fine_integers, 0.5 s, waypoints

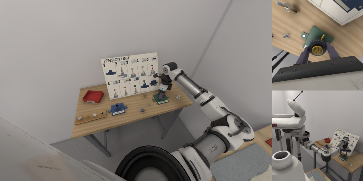R 741 14 48, 0 0 -100, 99 -16 0, 57. Base. Head 21 45. Camera 246 29 553, 66 25 -71, 36 -93 0
74129,1356,4841,23916,20354,-13,5691,0,0,0,3688,7887

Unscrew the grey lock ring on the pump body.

74027,1412,4851,9867,29813,7,4712,-3,1,0,3686,7885
